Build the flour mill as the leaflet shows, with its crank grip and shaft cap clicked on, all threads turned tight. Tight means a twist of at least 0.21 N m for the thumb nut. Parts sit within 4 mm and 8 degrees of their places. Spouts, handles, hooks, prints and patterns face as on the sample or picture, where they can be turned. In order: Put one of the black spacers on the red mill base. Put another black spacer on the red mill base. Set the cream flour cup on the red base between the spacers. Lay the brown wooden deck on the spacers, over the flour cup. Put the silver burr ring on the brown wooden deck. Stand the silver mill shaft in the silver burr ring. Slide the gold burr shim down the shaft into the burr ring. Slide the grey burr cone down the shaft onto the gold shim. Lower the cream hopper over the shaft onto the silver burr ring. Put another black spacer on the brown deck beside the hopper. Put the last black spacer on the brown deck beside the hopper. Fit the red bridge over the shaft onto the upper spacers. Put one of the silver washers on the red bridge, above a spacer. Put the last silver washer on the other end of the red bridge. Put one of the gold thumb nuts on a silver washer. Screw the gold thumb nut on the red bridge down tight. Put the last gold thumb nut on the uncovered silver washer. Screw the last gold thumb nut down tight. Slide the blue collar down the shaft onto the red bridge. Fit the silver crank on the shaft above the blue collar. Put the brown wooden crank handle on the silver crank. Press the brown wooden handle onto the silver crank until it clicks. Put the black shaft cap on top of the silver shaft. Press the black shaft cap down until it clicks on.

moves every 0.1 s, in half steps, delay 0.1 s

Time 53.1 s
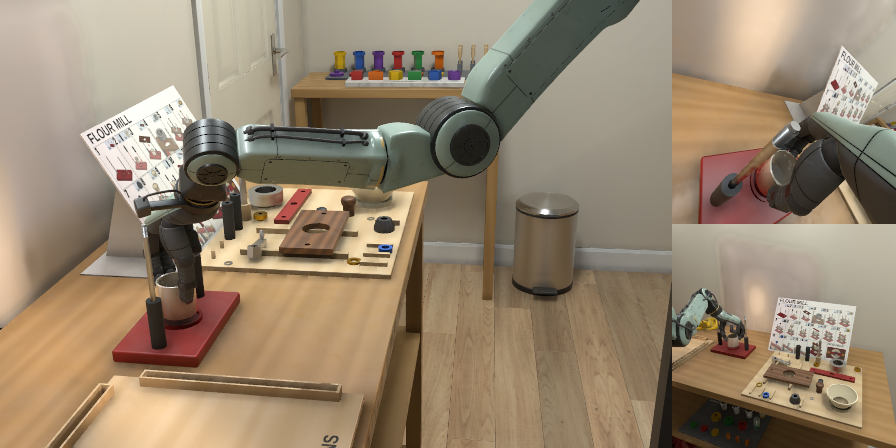C521 R435627516499600500442500582050t518522648i531591650m509592649r487551568e540572515

R502512500
R500506500
R500502500
hold
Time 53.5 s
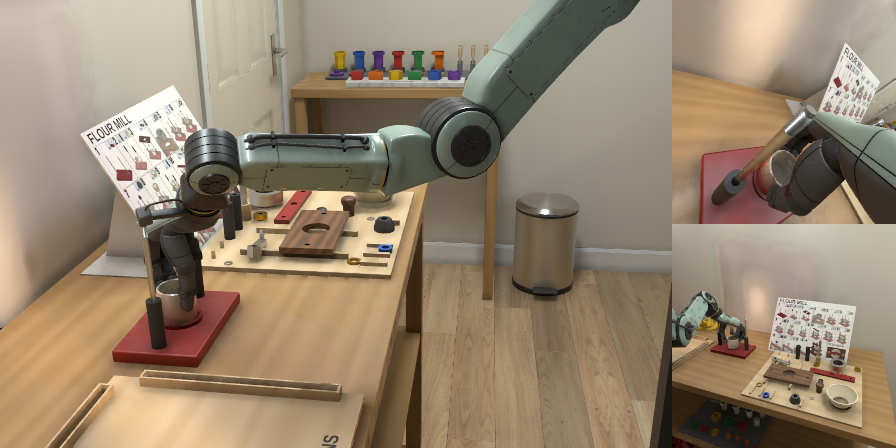C521 R435629516499600500442499582051t519522648i531591650m509592649r487551568e541572515

hold
R502502500t500506499i500497499m500497499
Rt499500500i500499500m500499500
Rt500499500i500501500m500501500
hold
Rt500499500i500501500m500501500
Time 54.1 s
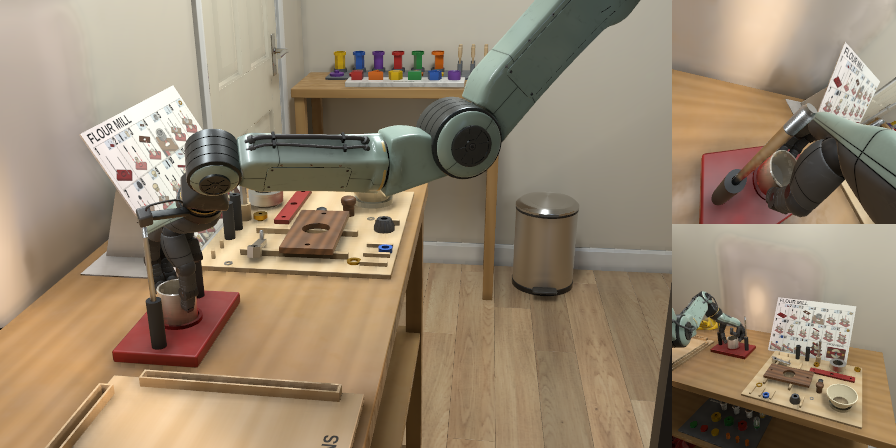C521 R435629516499600500442499582054t519520648i531592650m509593649r487551568e541572515

Ri500501500m500501500
Rt500495500i500506500m500505500r500500501
Rt500492500i500508500m500508500r500498505
Rr500497508
Rm500503500r500498508
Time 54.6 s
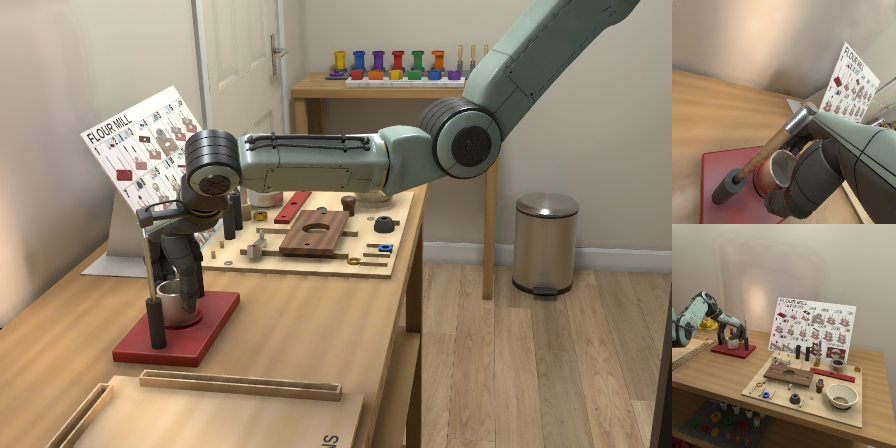C521 R436630516499600500442499582067t519514648i531599650m509600649r487550571e541572515

R500496500t500499500m500499500r500499506
R500482500t500497500i500503500m499502500
R500462500t500494500i500507500m499506500r500500502
R500432500t500491500i500509500m500510500
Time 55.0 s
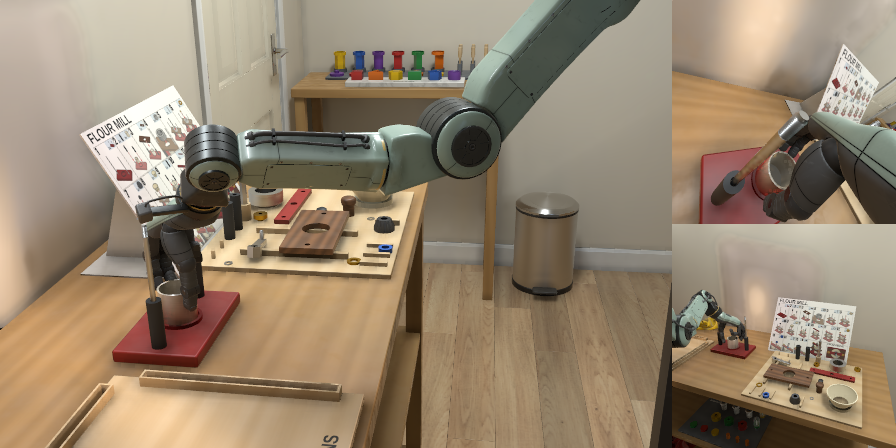C521 R435627516499600500442499582073t519510648i531602650m508602649r487548579e541572515

R500408502t500489500i500510500m500511500
R502394506t501489500i500510500m500511500
R505392510500498500500t501489500i500511500m500511500
R509394517500494498500
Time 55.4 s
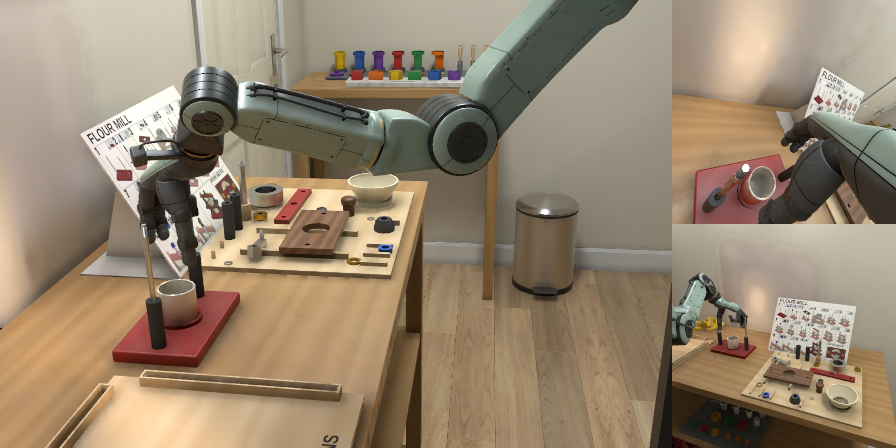C521 R436606517498600500442499582100t519497649i531616650m508616650r487548579e539571515

R516396527500492498500
R527408544500488498500
R538426564500484498500
R547458579500478498500
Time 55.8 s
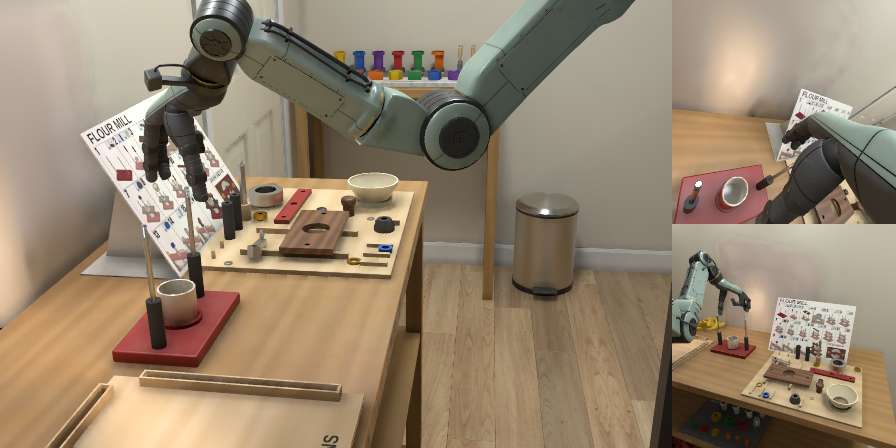C521 R440585524498600499436499577111t520491648i531621650m508621649r487548579e538570518

R554490589500476498500
R556518593502476498500
R554534589502476500500
R551548585500476500500
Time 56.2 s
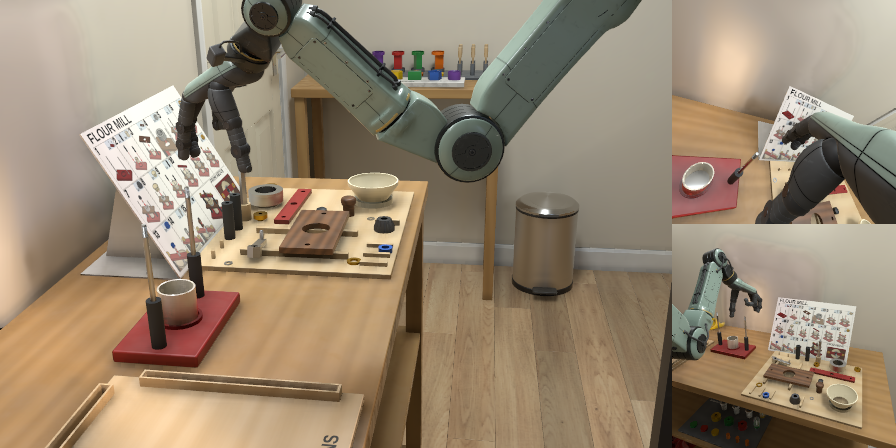C521 R452584544499600500423499564111t520491648i531621650m508621649r487548579e546578529

R549556581500478498500
R549560579500480498500
R547562577500480500500
R547562577500478500500
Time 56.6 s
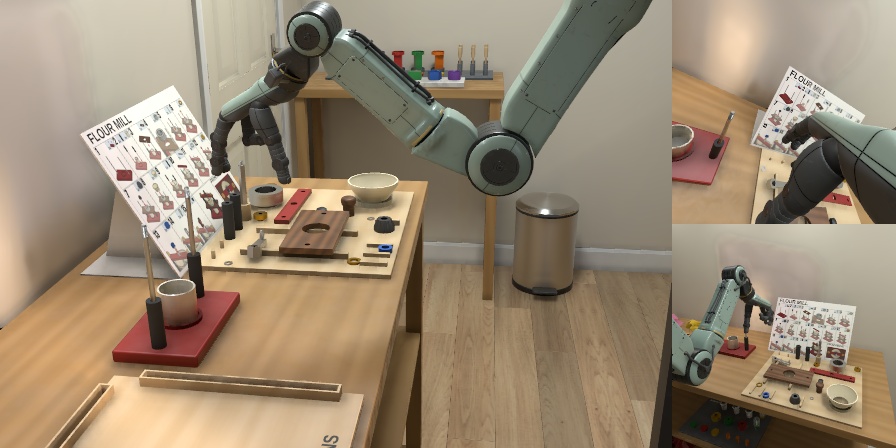C521 R463596562500600499413500549111t520491648i531621650m508621649r487548579e560587539

R547562575502478500500
R547562575502480500500
R547564577500480500500
R547562577500480500500
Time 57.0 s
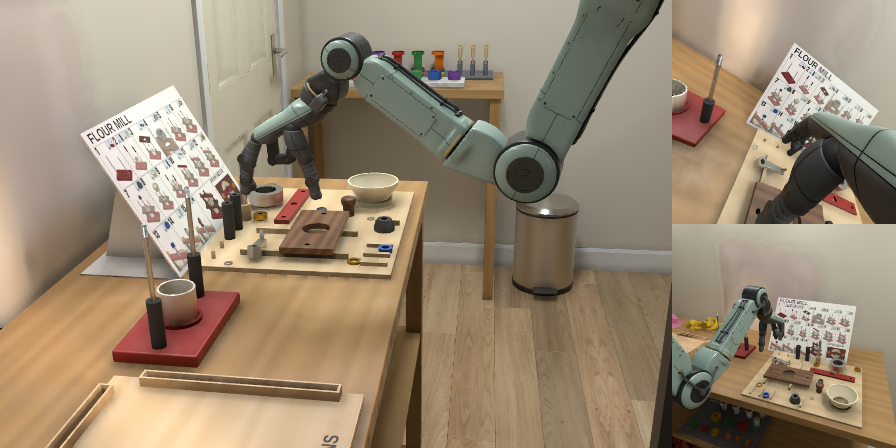C521 R474610578500600500406500534111t520491648i531621650m508621649r487548579e573592545

R547562575500480500500
R542562570500482500500
R536560558502484500500
R522550535502490500500
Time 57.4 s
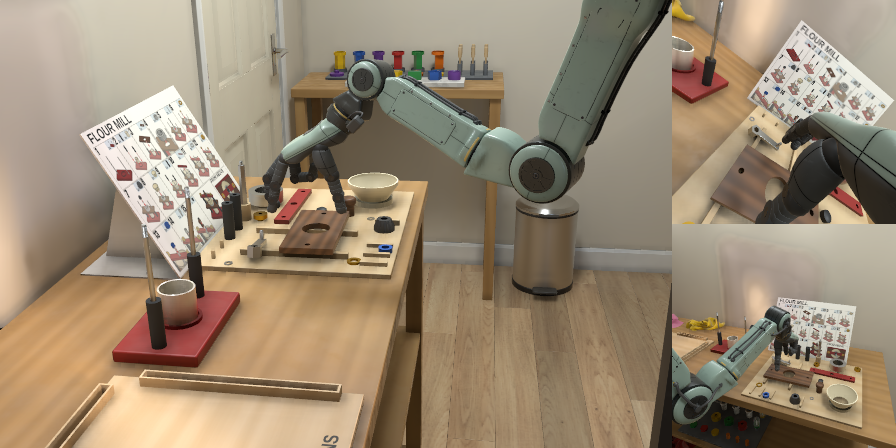C521 R483624594500600499402500519111t520491648i531621650m508621649r487548579e582594549

R509538513
R502520504
hold
hold
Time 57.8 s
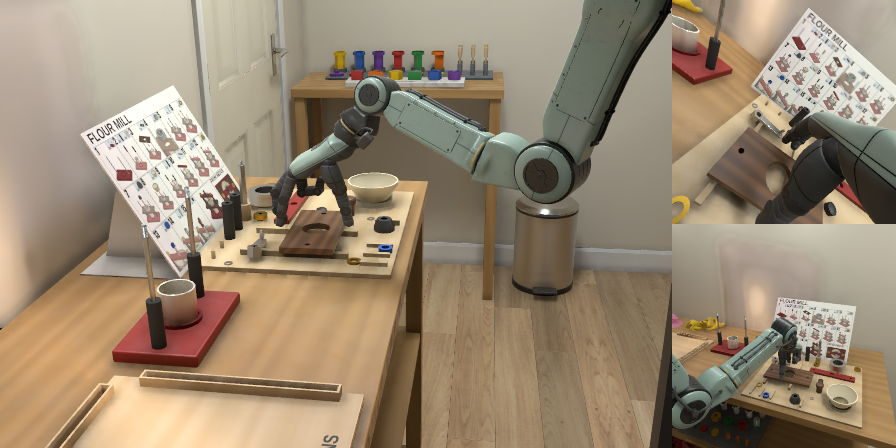C521 R485631598500600500401500516111t520491648i531621650m508621649r487548579e584595549

hold
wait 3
R500512498
R500524498
R500528500
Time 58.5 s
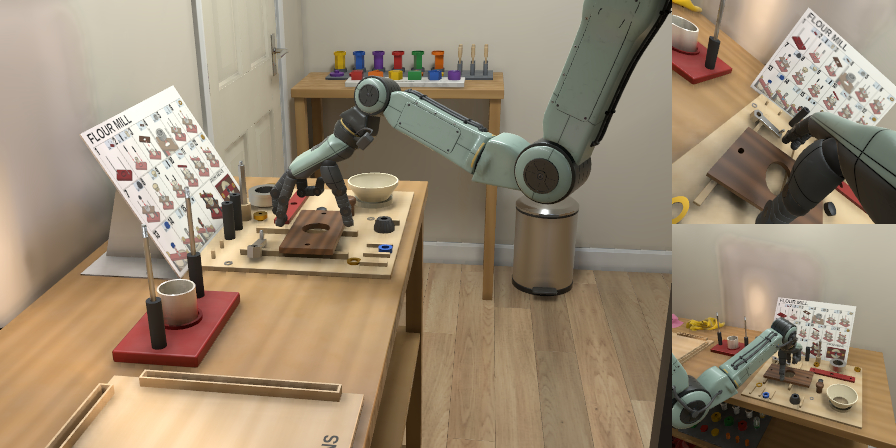C521 R485632598500600500401500517111t520491648i531621650m508621649r487548579e584595549

R500526500
R500516500
hold
hold
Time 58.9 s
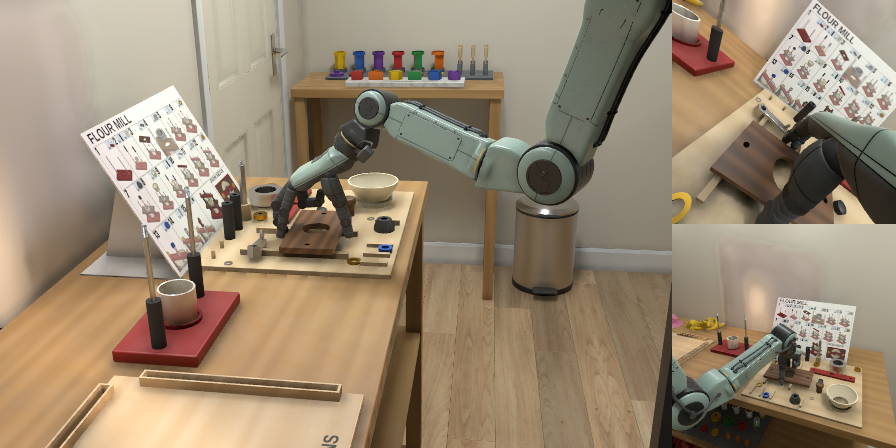C521 R485637598500600500401500517111t520491648i531621650m508621649r487548579e585595549

Rt500503500i500499500m500497500
Rt500506500i500495500m500494500
hold
Rt499505500i500496500m500494501
Rt499506500i500496500m500494500
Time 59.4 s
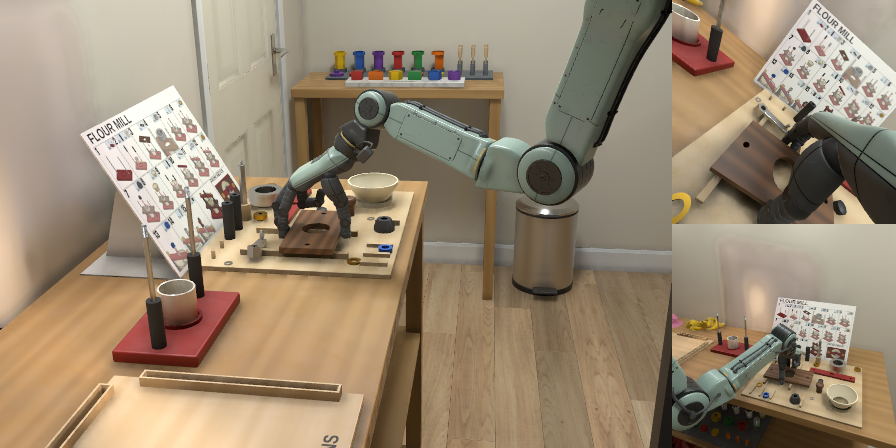C521 R485637598500600500401500517100t520497649i531616650m508616649r487548579e585595549

Rt500501500i500496500m500499500
Rt500501500i500501500
Rt500512501i500497500m500495500r500500499
Rt501523501i499492501m500490500r500500497
Rt501529500i499487501m500486499r500500496
hold
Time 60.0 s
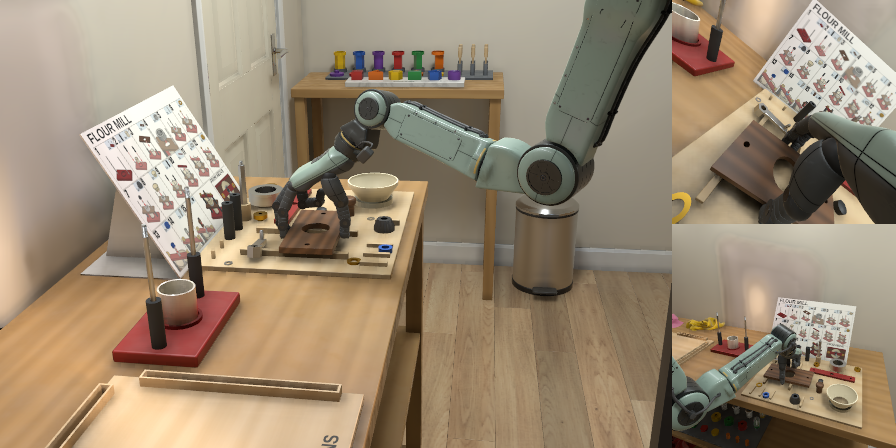C521 R485637598500600500401500517095t520500649i531614650m508614650r487548578e585595548

Rt501528500i499486501m500484499r500500497
Rr500500497
Rr500500497
Rr500501497
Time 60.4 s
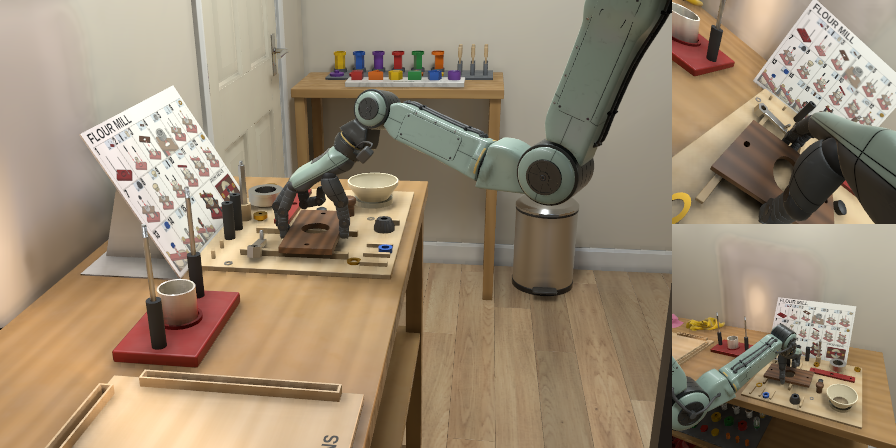C521 R485637598500600500401500517094t520500649i531614650m508614650r487548574e585595549

R500498500
R500484500r500501497
R500464500
R498436498
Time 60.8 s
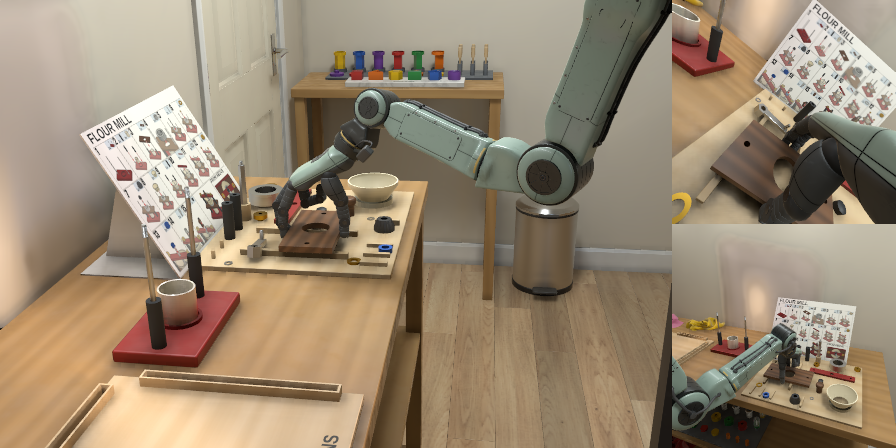C521 R485636597500600500401500517094t520500649i531614650m508614650r487549570e585595549

R496414494r500502498
R491402487
R487398479
R480402467
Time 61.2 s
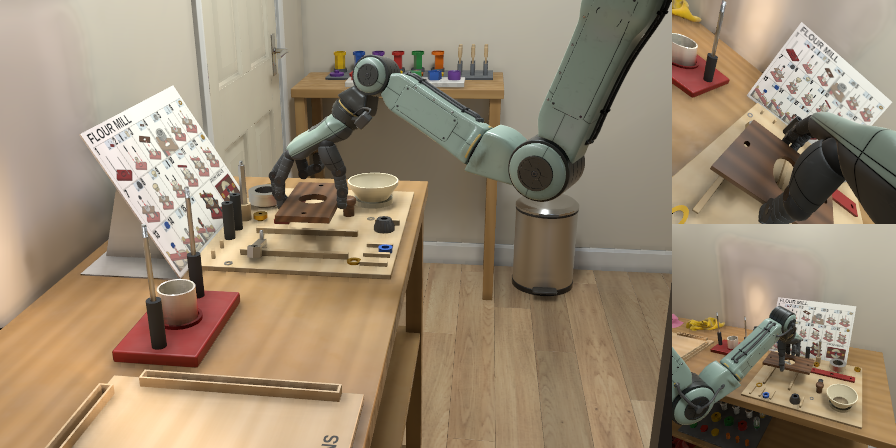C521 R484619596499600500401499517094t520500649i531614650m508614650r487551568e581594551

R473410456
R466420444
R460430434
R455442427
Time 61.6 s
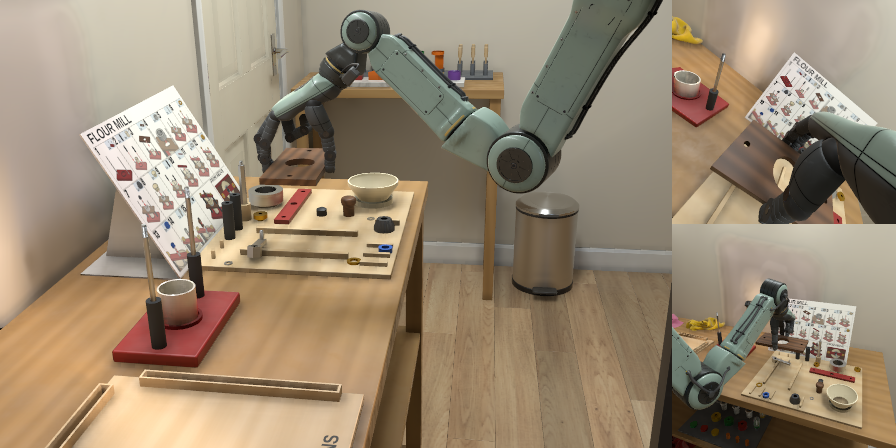C521 R479599587500600500401500517094t520500649i531614650m508614650r487552567e572591552

R453452421
R451462417
R449472415t500528499
R449476413
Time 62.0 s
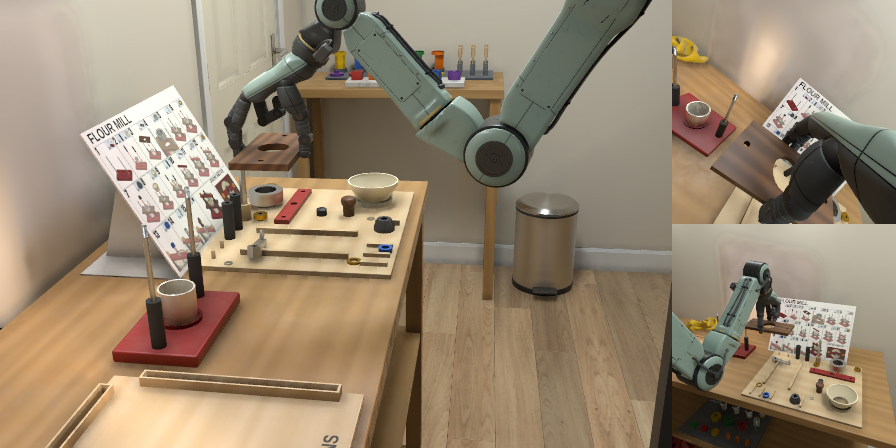C521 R468588570500600500401500517094t520500649i531614650m508614650r487552567e561587548

R449478413
R449478413
R449478413
R449478415
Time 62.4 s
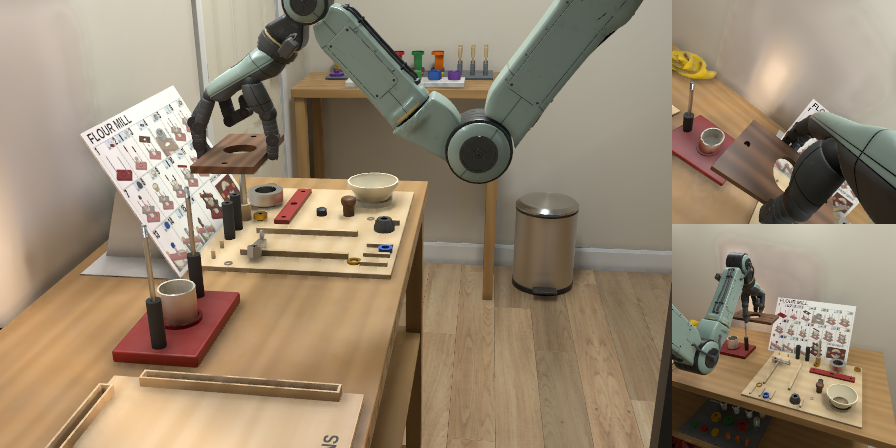C521 R457584550500600500401500517094t519500648i531614650m508614650r487552567e552582540

R449480415
R449480413498502500500
R449480413
R451488419500500502500
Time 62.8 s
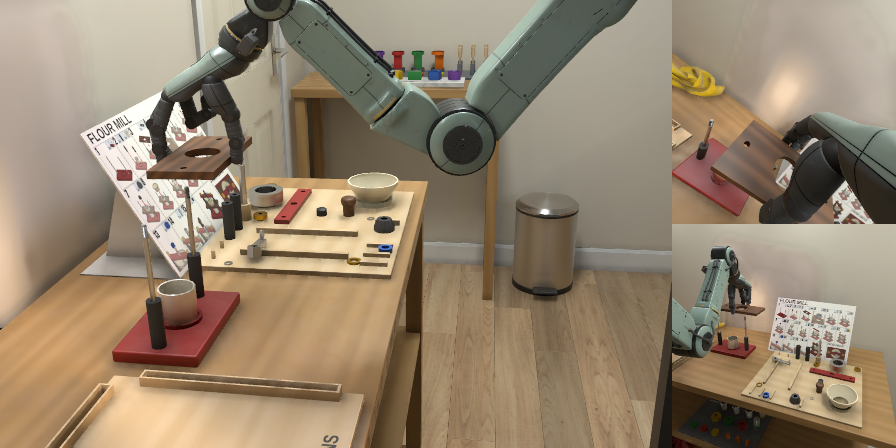C521 R445579531501600500402501518094t519500648i531614650m508614650r487552567e542575531

R458502428
R471524450
R484542473
R495544490
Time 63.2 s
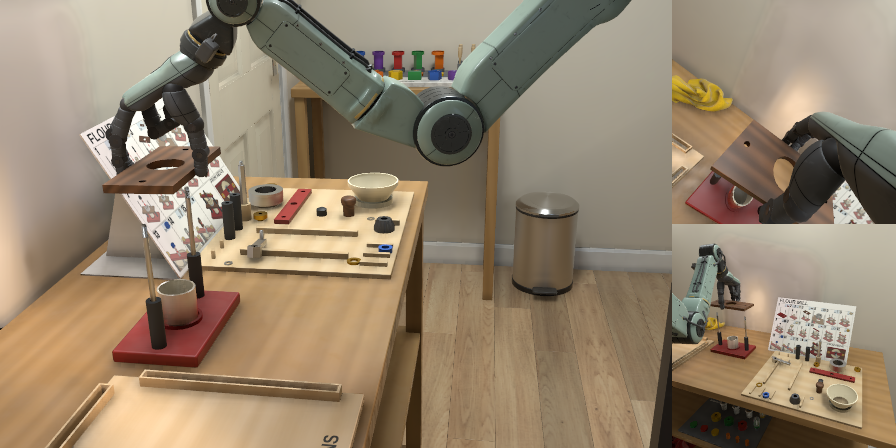C521 R435580515501600500402501518094t519500648i531614650m508614650r487552567e537570523

R500532500
R500516502
hold
hold
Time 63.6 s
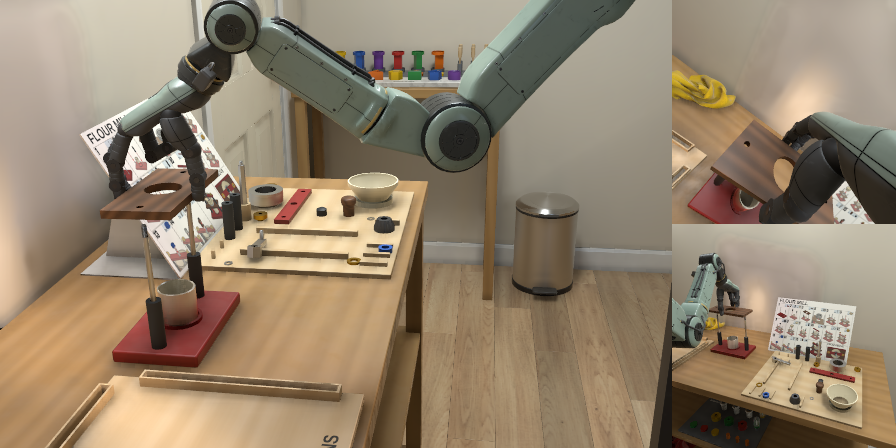C521 R435588514500600500402500518094t519500648i531614650m508614650r487552567e539572523

hold
hold
R502500500
hold
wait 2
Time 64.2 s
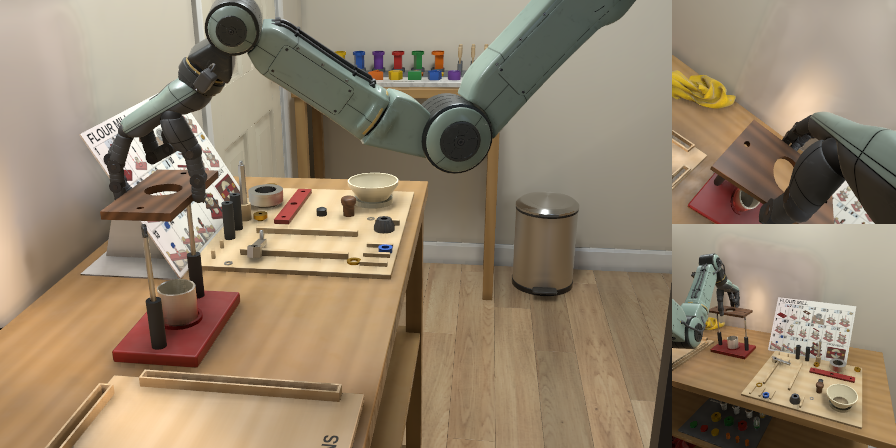C521 R435588514500600500402500518094t519500648i531614650m508614650r487552567e540572523

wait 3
R502506502502502500500
R502516502504502500500
R502518500
R502512500
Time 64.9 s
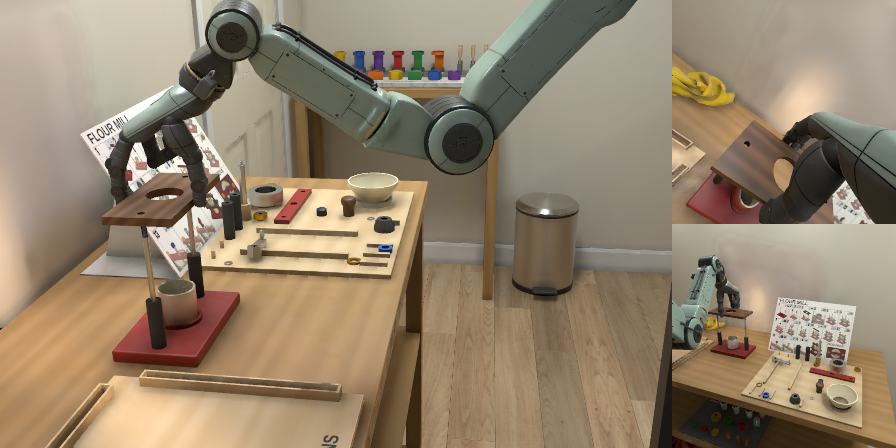C521 R435590514500600501402500518094t519500648i531614650m508614650r487552567e540573523

R502508500
R500508500
hold
hold
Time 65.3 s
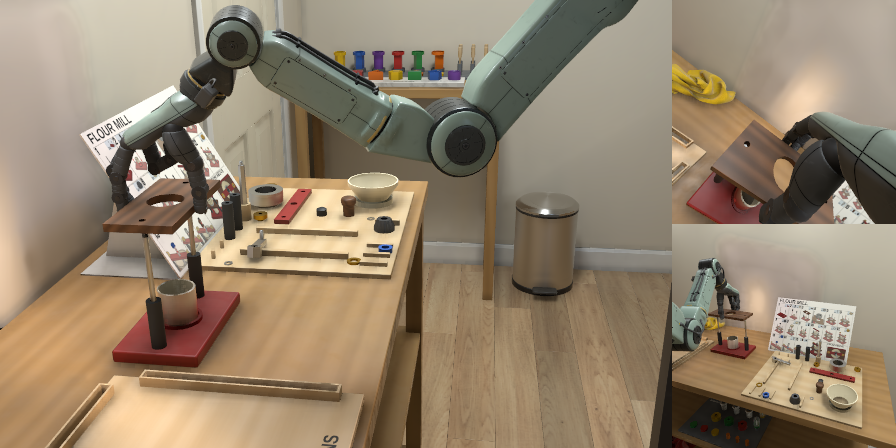C521 R435592514500600501402500518094t519500648i531614650m508614650r487552567e541574523

hold
R502512502
R502526502
R500542500
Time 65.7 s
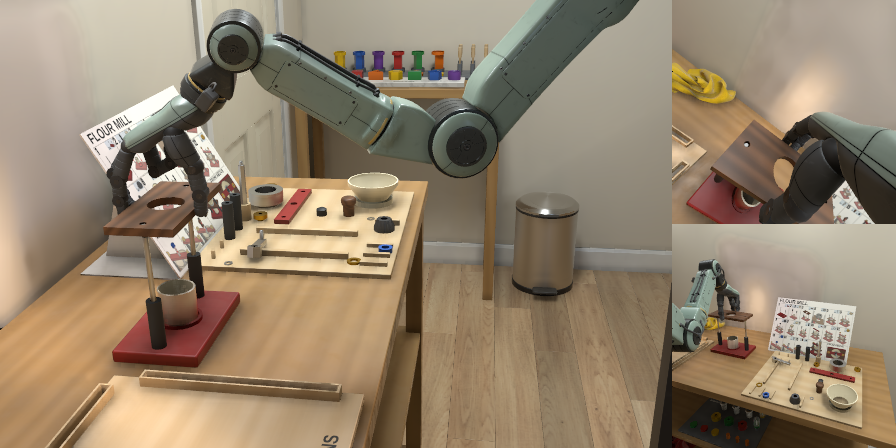C521 R435594514500600501402500518094t519500648i531614650m508614650r487552567e542574523

R500552500500500502500
R502558500
R502558500
R500554500
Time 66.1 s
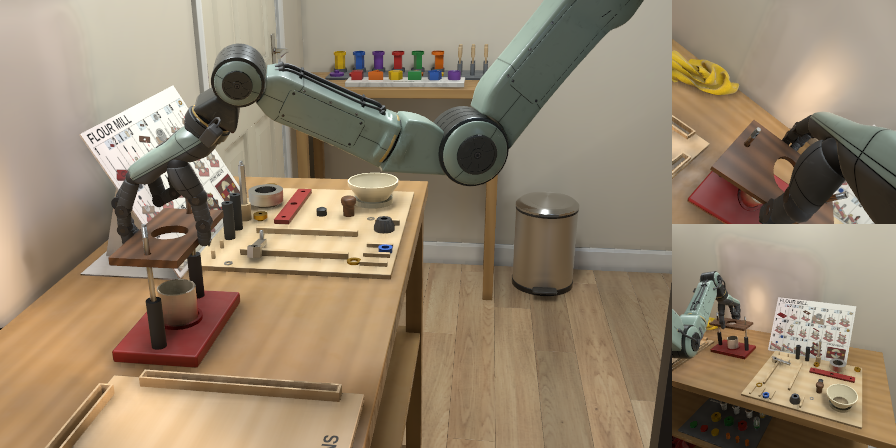C521 R435606514500600501402500518094t519500648i531613650m508614650r487552567e546577524

R500554500
R500540500
R502526500
R502518500
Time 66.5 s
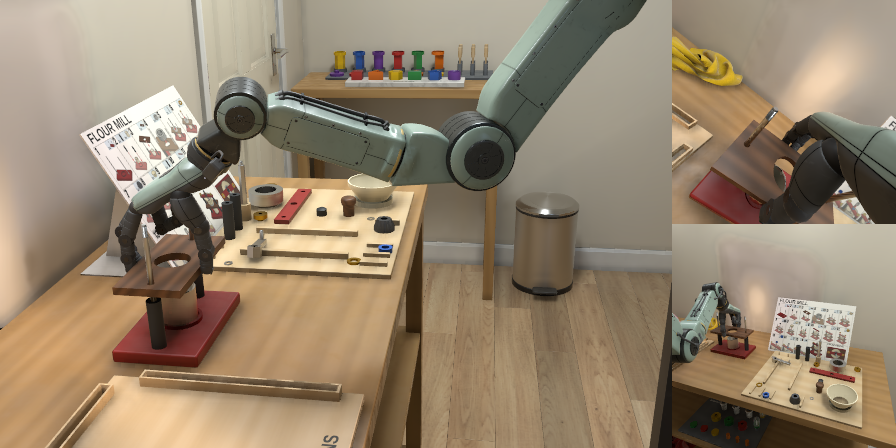C521 R435617514500600502402500518094t519500648i531613650m508614650r487552567e548580524

R500514500
R500508500
hold
hold
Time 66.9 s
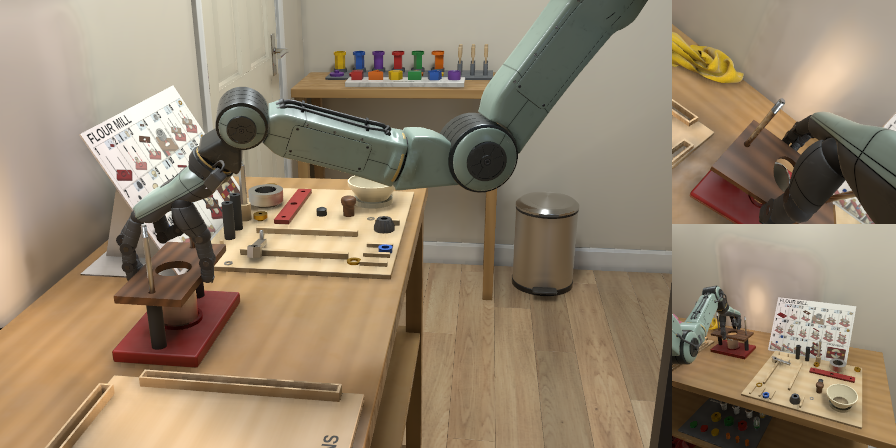C521 R435619514500600501402499518094t519500648i531613650m508614650r487552567e549580524

Rt501521501i500490501m499489500
R500502500t500507500i500497500m500496500
Rt500499500i500501500m500501500
hold
Ri500501500m500501500
Rt500500501i500501500m500501500
Rt500498500i500503500m500503500
Rt500492500i500506500m500506500r500499503
Ri500507500m500507500r500499506
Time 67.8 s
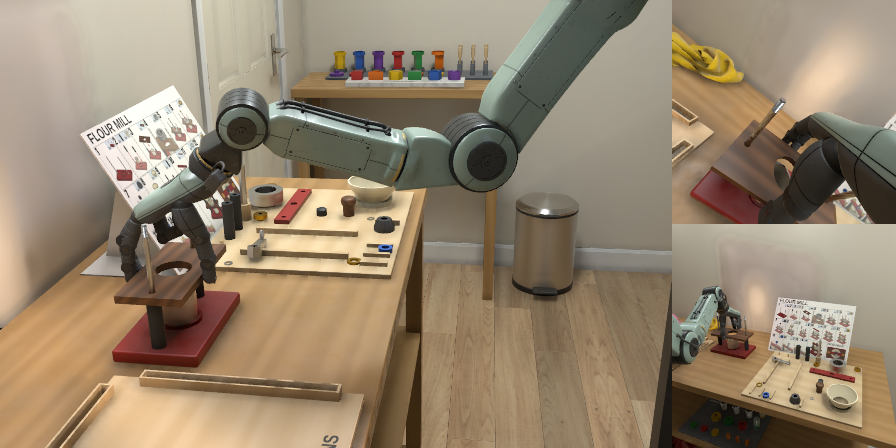C521 R435620514500600502402499518100t519497649i531617650m508617650r487552567e549580524

R500498502i500503500m500504500r500499506
R500488500t501500500m500501500r500499507
R500480500m500499500r500499506
R500476500r500498505
